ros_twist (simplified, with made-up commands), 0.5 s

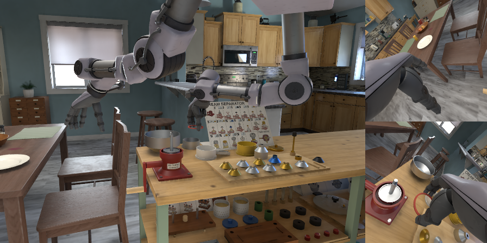R 383 -367 1014, -1 0 -100, 72 -69 0, 62, tips 15 8 125, 24 84 126, 5 86 125, -12 42 59, -27 39 54. L 641 -27 1046, 0 0 -100, -100 0 0, 96, tips 15 12 123, 26 -105 124, 5 -106 125, -16 -106 122, -40 -102 103. Base. Camera -76 605 1241, 46 -87 -19, -88 -47 0

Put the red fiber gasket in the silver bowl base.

right_twist: {linear: {x: 0.149, y: 0.102, z: -0.015}, angular: {x: 0.00, y: 0.00, z: 0.42}}
right_gripper: {position: 0.048}
right_thumb: {thumb_x: 0.001, thumb_y: 0.002, thumb_z: 0.000}
right_index: {index_x: 0.000, index_y: 0.000, index_z: 0.000}
right_middle: {middle_x: 0.000, middle_y: 0.000, middle_z: 0.000}
right_ring: {ring_x: 0.000, ring_y: 0.000, ring_z: 0.000}
right_little: {little_x: 0.000, little_y: 0.000, little_z: 0.000}
left_twist: {linear: {x: 0.000, y: 0.000, z: 0.000}, angular: {x: 0.00, y: 0.00, z: 0.00}}
left_gripper: {position: 0.096}
left_thumb: {thumb_x: 0.000, thumb_y: 0.000, thumb_z: 0.000}
left_index: {index_x: 0.000, index_y: 0.000, index_z: 0.000}
left_middle: {middle_x: 0.000, middle_y: 0.000, middle_z: 0.000}
left_ring: {ring_x: 0.000, ring_y: 0.000, ring_z: 0.000}
left_little: {little_x: 0.000, little_y: 0.000, little_z: 0.000}
cmd_vel: {linear: {x: 0.000, y: 0.000}, angular: {z: 0.000}}
